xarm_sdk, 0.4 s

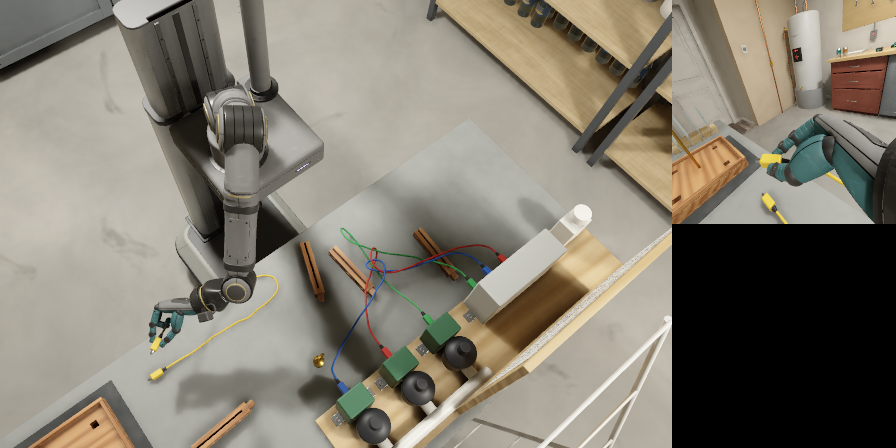R 356 -407 136, 31 -78 -55, -93 -37 0, 3, tips 12 26 104, 17 47 106, 6 37 55. Base. Camera 804 -352 1350, -32 30 -90, 63 78 4
arm.set_servo_cartesian([356.2, -406.9, 135.7, -179.8, -56.8, -68.7])
arm.set_gripper_position(36)
arm.move_thumb(12.4, 25.7, 104.4)
arm.move_index(16.6, 46.5, 106.1)
arm.move_middle(5.7, 37.1, 54.6)
base.move(0.0, 0.0, 0.0)

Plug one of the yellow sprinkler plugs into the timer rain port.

arm.set_servo_cartesian([407.6, -352.8, 217.2, -179.7, -56.8, -52.6])
arm.set_gripper_position(0)
arm.move_thumb(15.5, 40.1, 100.2)
arm.move_index(15.8, 31.8, 100.2)
arm.move_middle(5.7, 38.1, 53.0)
